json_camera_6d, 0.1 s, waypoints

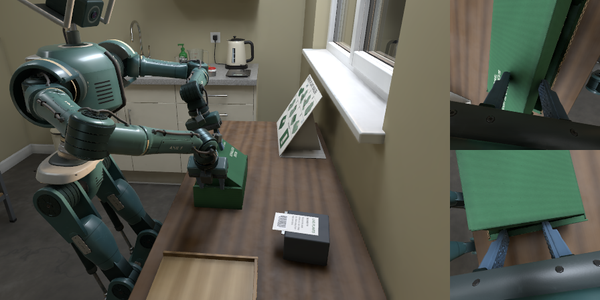R -41 108 1048, 8 61 79, 99 4 -13, 54. L -39 -5 1161, 33 88 35, -93 25 25, 47. Base. Camera 618, -2 -91 -41
{"right": {"position": [-0.041, 0.108, 1.048], "rotation": [0.107, -0.795, 0.597, 0.991, 0.037, -0.129], "gripper": 0.054}, "left": {"position": [-0.039, -0.005, 1.161], "rotation": [-0.133, 0.414, -0.901, -0.935, 0.250, 0.252], "gripper": 0.047}, "base": [0.000, 0.000, 0.000]}

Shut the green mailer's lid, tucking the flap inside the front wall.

{"right": {"position": [-0.042, 0.113, 1.051], "rotation": [0.093, -0.793, 0.602, 0.992, 0.024, -0.122], "gripper": 0.054}, "left": {"position": [-0.042, 0.009, 1.168], "rotation": [-0.132, 0.416, -0.900, -0.932, 0.258, 0.256], "gripper": 0.046}, "base": [0.000, 0.001, 0.000]}
